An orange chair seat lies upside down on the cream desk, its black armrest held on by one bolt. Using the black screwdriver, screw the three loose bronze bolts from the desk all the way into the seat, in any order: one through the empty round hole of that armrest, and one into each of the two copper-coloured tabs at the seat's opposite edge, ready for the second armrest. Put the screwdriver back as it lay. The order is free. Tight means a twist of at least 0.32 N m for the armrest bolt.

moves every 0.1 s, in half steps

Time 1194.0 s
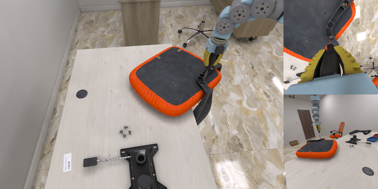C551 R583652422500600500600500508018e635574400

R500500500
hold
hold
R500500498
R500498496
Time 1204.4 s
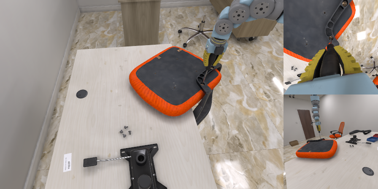C551 R583652422500600500600500507018e634574400

R500502500500458500500
R502502500500480500500
R502502500500512502500
R500500498500516502500e505518493
hold
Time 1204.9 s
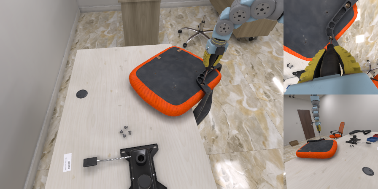C551 R583652422500600501599500515018e635574400

R498498500
hold
hold
hold
R498498500
hold
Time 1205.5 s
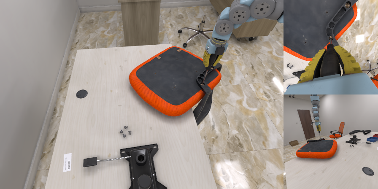C551 R583652422500600500599500515018e635574400

hold
R498500500
R498504500498506500500
R498504500498532500500
R498500500500558502500
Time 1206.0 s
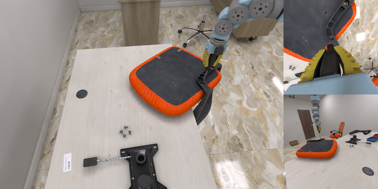C551 R583653422500600500600500504018e634573400

R500500500500568502500
R500502500500570502500
R498502500500572502500
R500502498500572500500
R500502498500572500500
